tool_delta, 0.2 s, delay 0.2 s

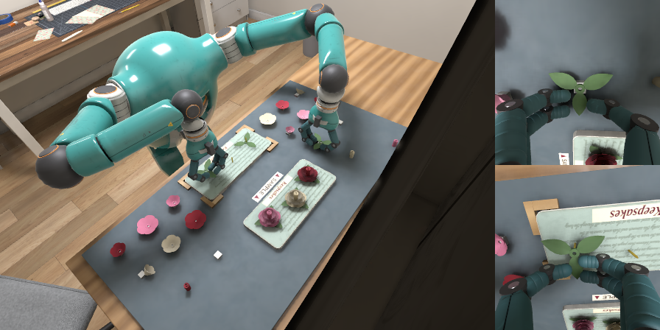R -151 664 527, 8 99 -8, 67 1 74, 8, tips 0 -16 130, 12 9 130, -12 10 131. L 165 697 646, -9 99 -6, 74 3 -68, 20, tips 0 20 130, 12 -17 131, -12 -17 131. Base. Camera 715, -6 77 64, 100 7 0

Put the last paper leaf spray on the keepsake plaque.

R502500515500500500498t500501500i500500500m500499500 L500500500500500500487t500494500i500508500m500508500 B500500500
